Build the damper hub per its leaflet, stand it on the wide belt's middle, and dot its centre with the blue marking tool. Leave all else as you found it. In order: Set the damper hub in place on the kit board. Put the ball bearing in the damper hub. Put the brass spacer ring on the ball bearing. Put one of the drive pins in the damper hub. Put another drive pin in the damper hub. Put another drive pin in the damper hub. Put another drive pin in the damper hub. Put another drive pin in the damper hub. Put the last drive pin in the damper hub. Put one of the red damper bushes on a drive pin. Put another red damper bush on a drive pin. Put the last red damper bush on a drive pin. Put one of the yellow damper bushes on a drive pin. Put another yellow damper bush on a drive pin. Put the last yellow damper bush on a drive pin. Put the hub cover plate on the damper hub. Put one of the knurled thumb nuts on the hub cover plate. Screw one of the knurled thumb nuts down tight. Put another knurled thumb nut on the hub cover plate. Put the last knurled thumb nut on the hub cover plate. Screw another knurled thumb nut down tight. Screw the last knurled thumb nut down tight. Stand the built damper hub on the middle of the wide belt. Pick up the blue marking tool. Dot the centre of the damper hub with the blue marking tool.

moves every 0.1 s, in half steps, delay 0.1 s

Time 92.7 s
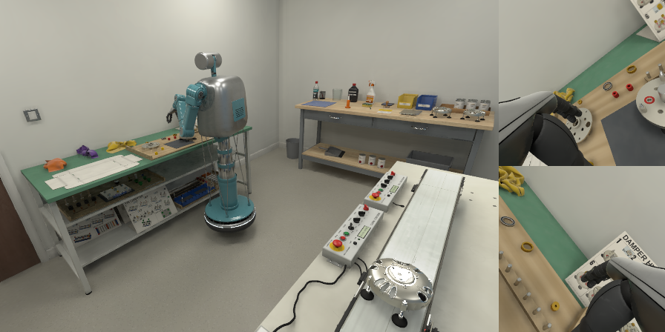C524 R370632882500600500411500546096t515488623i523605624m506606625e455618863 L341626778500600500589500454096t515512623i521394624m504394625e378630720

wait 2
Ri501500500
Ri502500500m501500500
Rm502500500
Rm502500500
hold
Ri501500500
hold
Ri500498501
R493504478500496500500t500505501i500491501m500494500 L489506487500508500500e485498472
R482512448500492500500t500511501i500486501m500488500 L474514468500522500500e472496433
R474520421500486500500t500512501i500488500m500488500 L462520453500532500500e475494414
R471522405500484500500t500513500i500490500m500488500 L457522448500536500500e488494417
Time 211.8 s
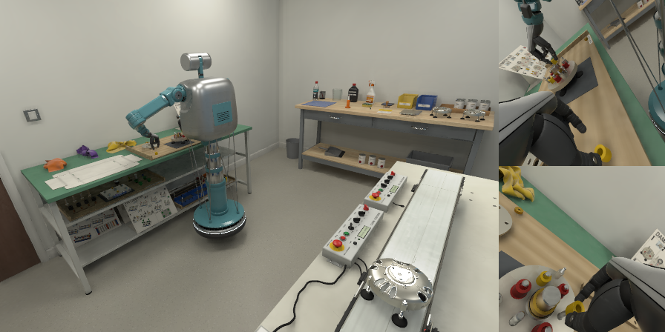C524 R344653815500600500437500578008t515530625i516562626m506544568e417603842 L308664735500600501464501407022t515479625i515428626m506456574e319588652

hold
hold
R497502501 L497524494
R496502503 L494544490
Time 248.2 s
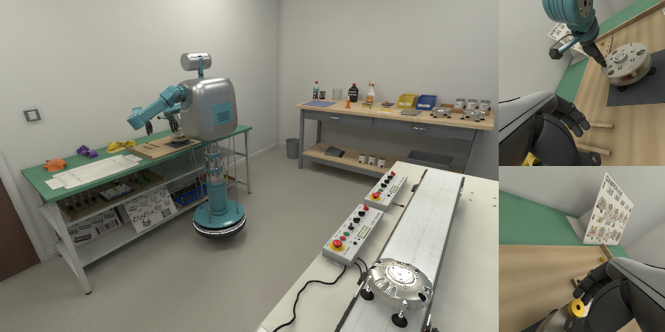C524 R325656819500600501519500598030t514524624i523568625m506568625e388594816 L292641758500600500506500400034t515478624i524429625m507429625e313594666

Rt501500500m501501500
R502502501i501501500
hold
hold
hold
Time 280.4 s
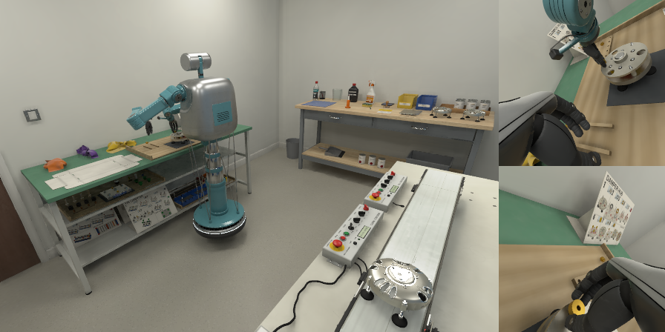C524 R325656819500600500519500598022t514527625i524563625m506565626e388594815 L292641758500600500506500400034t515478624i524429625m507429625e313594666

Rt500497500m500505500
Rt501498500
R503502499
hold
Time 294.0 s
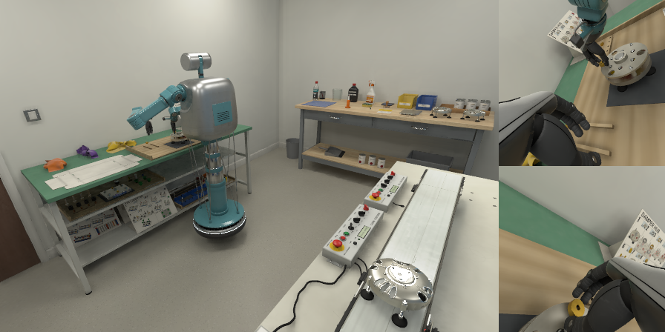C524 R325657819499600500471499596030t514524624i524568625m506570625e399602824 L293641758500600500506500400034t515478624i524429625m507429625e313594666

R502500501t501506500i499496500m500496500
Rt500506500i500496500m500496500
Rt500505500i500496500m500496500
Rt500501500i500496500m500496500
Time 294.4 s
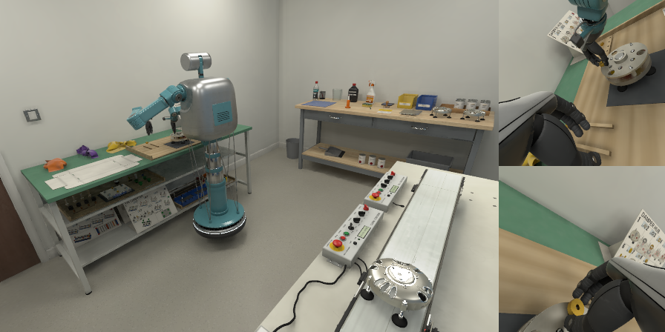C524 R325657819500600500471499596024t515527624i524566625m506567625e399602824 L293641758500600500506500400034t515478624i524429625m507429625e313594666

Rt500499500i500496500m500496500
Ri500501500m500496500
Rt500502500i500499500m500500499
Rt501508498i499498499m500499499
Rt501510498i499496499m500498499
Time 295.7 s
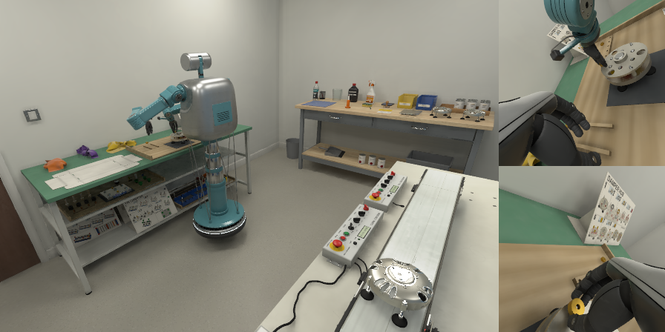C524 R325657819500600500519500598018t512530624i524563625m507564625e388594815 L292641758500600500506500400034t515478624i524429625m507429625e313594666

Rt506510498i498495499m499495498
Rt505511497
hold
Ri499494498
R497500501
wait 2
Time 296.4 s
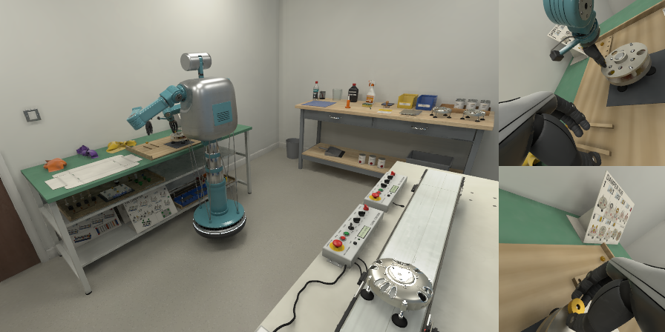C524 R325657819500600500520500598018t514530624i524562625m506563625e388593815 L293641758500600500506500400034t515478624i524429625m507429625e313594666

Rt504508498i499496499
Rt502503499i500498499m500498499
Rt500499500i500501500m500501500
Rt500499500i500501500
Rt500499500i500502500m500502500
Rt500498500i500503500m500503500
Rt500495500i500506500m500505500
Rt501496500
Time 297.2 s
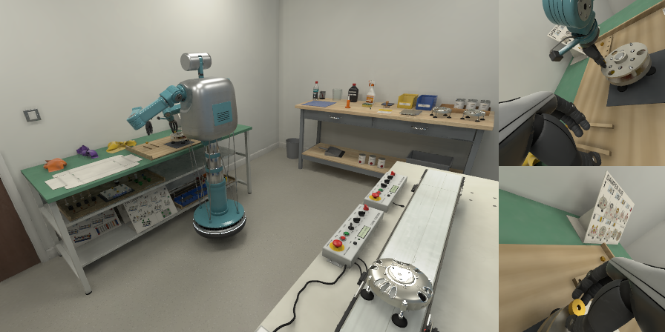C524 R324657819500600500520500598024t514527624i524566625m506567625e388593814 L293641758500600500506500400034t515478624i524429625m507429625e313594666

hold
hold
R500500500500494500500
R499500502500458500500
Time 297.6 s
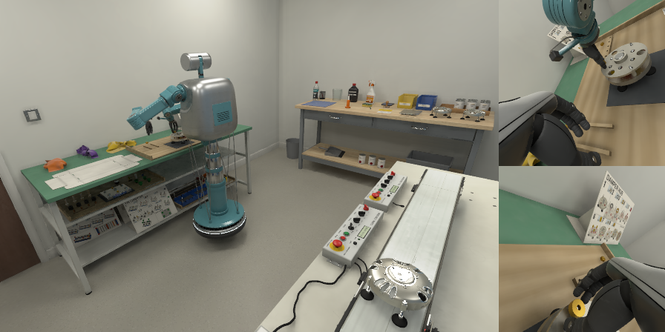C524 R324657819500600500519500598031t514524624i524570625m506570625e388593814 L293641758500600500506500400034t515478624i524429625m507429625e313594666

R499500502500416500500e545500587
R502500501500392500500
R503500499500386500500
R503500499498386499500e559472590
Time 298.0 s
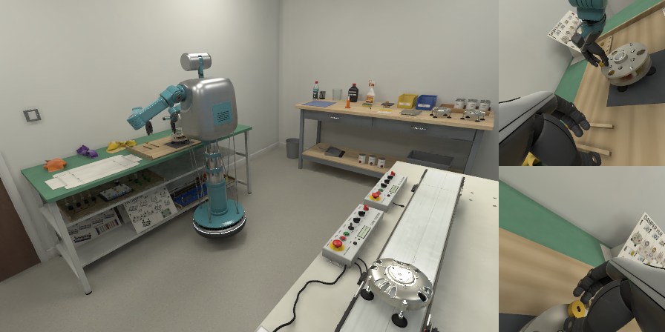C524 R324657819500600501459499591031t514524624i524570625m506570625e395593829 L293641758500600500506500400034t515478624i524429625m507429625e313594666

R502500501498388499500t501502500i500498500m500498500
R500500500498388499500t501505500i500495500m500495500e550460565
R500500500498388499500
R501500503497408501500t500504500i500495500m500495500
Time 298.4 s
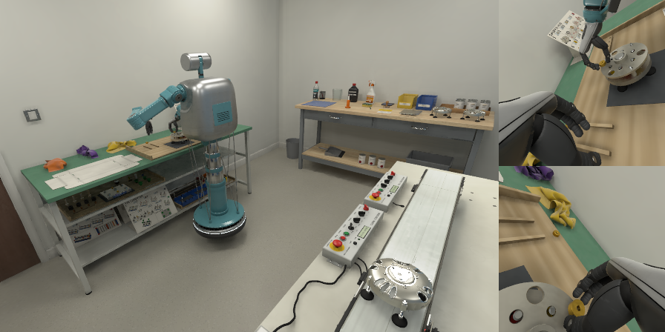C524 R325657818501600501405501530025t516527624i524567625m506567625e407587845 L293641758500600500506500400034t515478624i524429625m507429625e313594666

R498500504499430502500t499498500i500495500m500495500e500452518
R500500500497442501500i500499500m500495500
R501502498498446499500t499499500m500495500
R499500502500464500500t500503499i500498499m500499499e485472494
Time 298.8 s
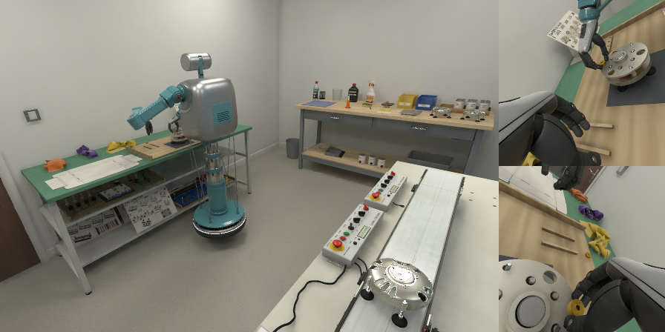C524 R325657819500600500402500479022t515526624i524564626m506562626e408577850 L293641758500600500506500400034t515478624i524429625m507429625e313594666

Rt500507499i500496499m500498498
R501500498500516500500t500508499m500498498e504508502
R501500498500540500500t500506499m500497499e520538506
R499500497500552500500t501505499e527560501
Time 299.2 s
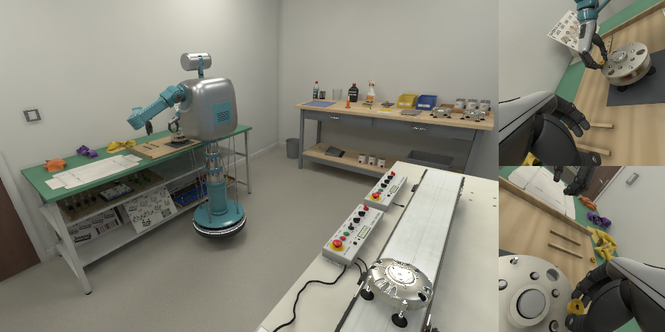C524 R325657819500600500403500476019t514528624i524562625m506562625e407574849 L293641758500600500506500400034t515478624i524429625m507429625e313594666

R500500500500560500500t503505499m500496499
R499500502500578500500t504506498i499497499m500495498
R497500501502598501500t504507499
R499500502502608501500
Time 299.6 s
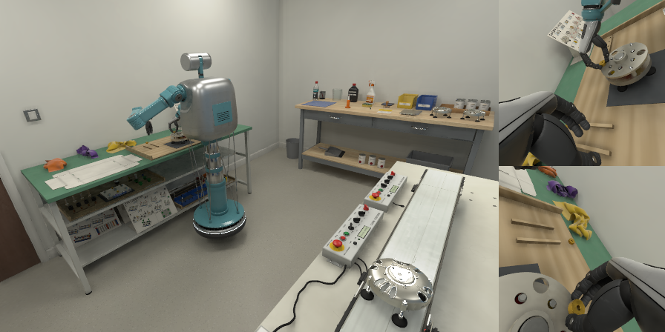C524 R325657818501600500403501526019t514528624i524561625m506562625e410585848 L293641758500600500506500400034t515478624i524429625m507429625e313594666

R500498500501610503500t502506499i499498500m500496499
R499500502502612501500t501502500i500499500m500498500e444530425
R498500499502606501500t501500500i501500500m500501500
R500500500503570499500t501499500i500501500m500501500
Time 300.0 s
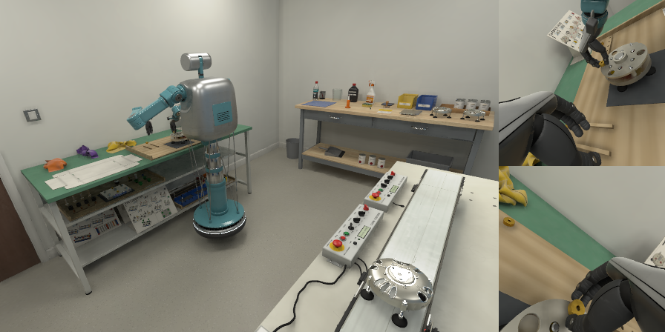C524 R324657819500600499451501587020t514528624i524562625m507563626e401594835 L293641758500600500506500400034t515478624i524429625m507429625e313594666

R501500498503528499500t501498500i500503500m500502500
R502500501t500497500i500503500m500502500
R502500501502502501500t500495499i500504500m500503499
Rt500495499
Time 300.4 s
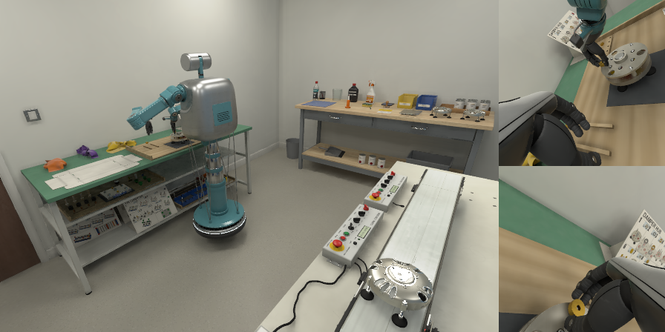C524 R325657819500600500471500596025t514525624i524564625m507566626e396596828 L293641758500600500506500400034t515478624i524429625m507429625e313594666

Rt500497500i500503500m500502500
Rt501502501i500499500m500497500
Rt501504501i500496500m500495500
Rt501505501m500494500
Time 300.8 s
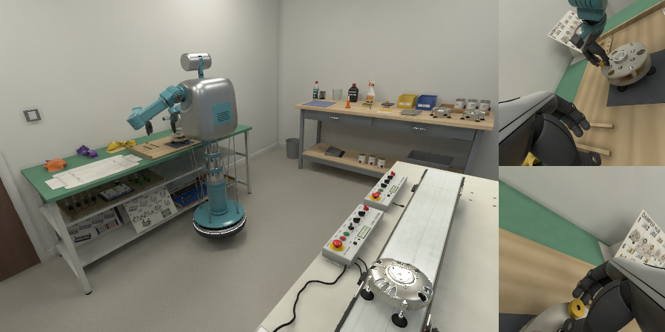C524 R325657819500600500471499596029t514523624i524566625m507566625e396596828 L293641758500600500506500400034t515478624i524429625m507429625e313594666

Rt500506500i500496500m500495500
Rt500506500i500496501m500500499
Rt500506499i500496500m500501499
Rt500502499i499499499m500498499
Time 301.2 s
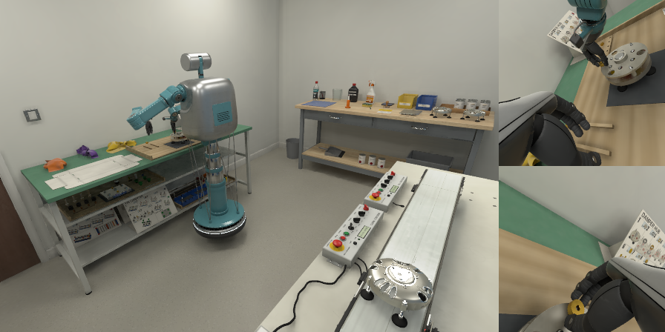C524 R325656819500600500471500596020t515528625i524562626m507564625e396596828 L293641758500600500506500400034t515478624i524429625m507429625e313594666

Rt501506499i499498499m500495499
Rt501509498i499496499m499493499
Ri499496499
R500500500500504500500t501509497i499496498
R500500500500528500500m500495498
R500500500500554500500t501510498i499496499
R500500500500564500500e461488441
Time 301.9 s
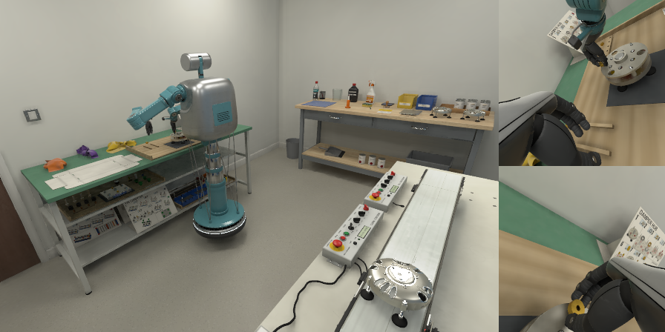C524 R324657819500600500479500598018t514529624i524561625m506562626e395596826 L293641758500600500506500400034t515478624i524429625m507429625e313594666

R501500498500560500500t503512497i499496499m500493497e461476445
R500500500500538500500t505512497i499495498
Rt506512497
R501500498t506512497
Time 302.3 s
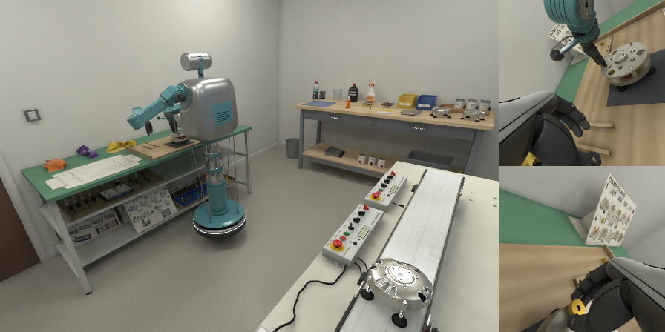C524 R324657819500600500519500598017t512529624i524561625m507563626e388593815 L292641758500600500506500400034t515478624i524429625m507429625e313594666

hold
Rt505509498i499496499m499494498
Rt502504499i500499499m500498499
Rt499499500i500501500m500501500
Rt499499500i500501500
Rt500498500i500501500m500501500
Rt500497500i500502500m500502500
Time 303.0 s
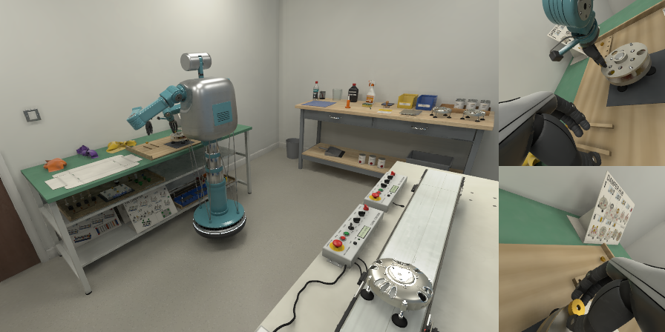C524 R324657819500600500519500598021t512528624i524563625m507565626e388593815 L293641758500600500506500400034t515478624i524429625m507429625e313594666

Rt500495500i500505500m500506500
Rt502496500i499507500m500507499
Rm500506499
Rt502499500m500502500
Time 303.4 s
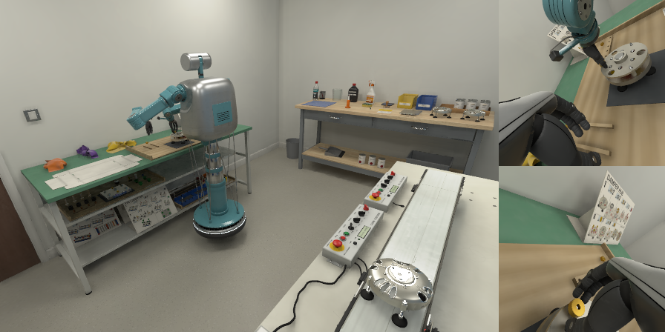C524 R325657818500600500519500598031t513523624i524569625m507571625e388593815 L293641758500600500506500400034t515478624i524429625m507429625e313594666

Rt502500500m500499500
hold
L498502504500498500500t500502500i500498500m500498500
L484512526500488500500
R500498500 L466526552500476500500
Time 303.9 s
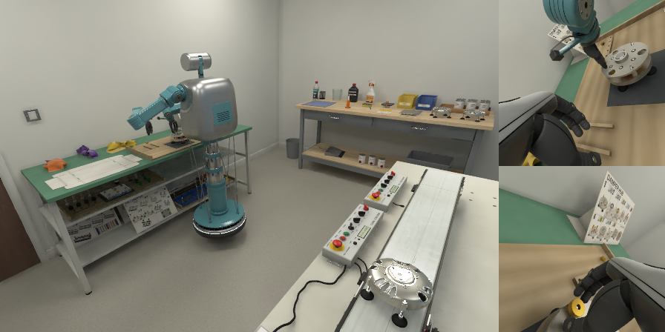C524 R325657818500600500519500598033t515523624i523570625m507571625e388593815 L292641759500600500508500400036t515478624i524428625m507428625e313595666

R499484502500498500500 L455536571500468500500
R500466504500494500500t500497500i500503500m500503500e500482525 L452538579502464501500
R503464508500482500500e509480543 L451538580501462503500
R508474515500470500500 L451538580499462502500
